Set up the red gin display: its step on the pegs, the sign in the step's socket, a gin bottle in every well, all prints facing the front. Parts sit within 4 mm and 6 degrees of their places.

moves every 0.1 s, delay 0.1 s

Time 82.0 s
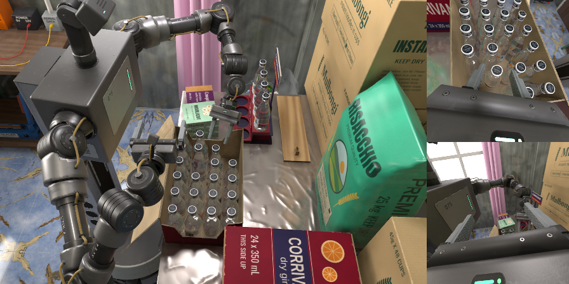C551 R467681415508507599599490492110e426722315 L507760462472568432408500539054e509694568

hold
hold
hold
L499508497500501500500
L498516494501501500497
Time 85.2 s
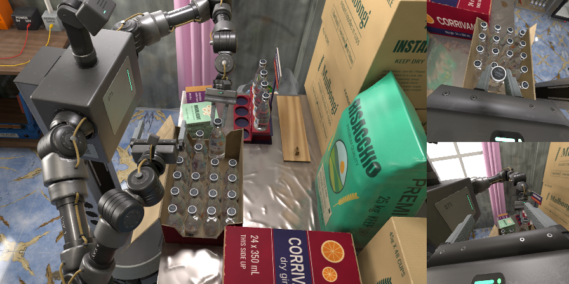C551 R467681414508507599599490492110e426722315 L507731459491569428401500512029e507677572

L520462538499479500500
L524477545500479500500
L526488548500479500500
L526497548500479500500
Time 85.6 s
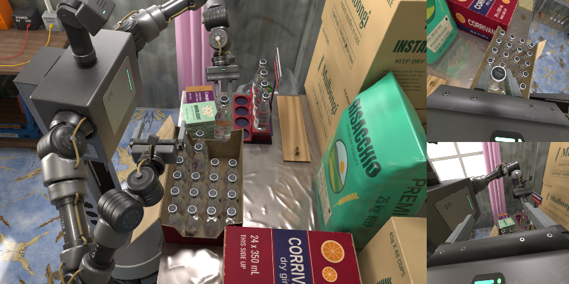C551 R467681415508507599599490492110e426722315 L514716472511568428401500485029e497669584

L525502548500479500500
L523504547500479500500
L522504548500479500500e472507526
L520504548500479500500e473506523
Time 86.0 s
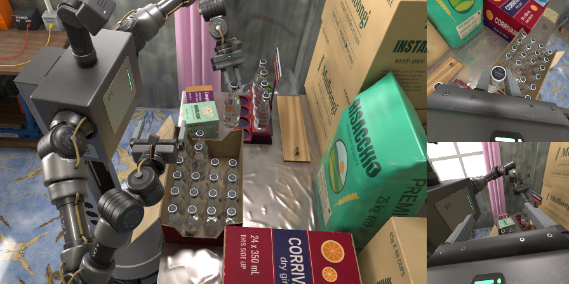C551 R467681415508507599599490492110e426722315 L523717490530568433409499459029e486672596

L519503548500479499500e473507522
L518504548500479499500e475509519
L517504549500479500500e476509517
L516504550500478500500e477508515
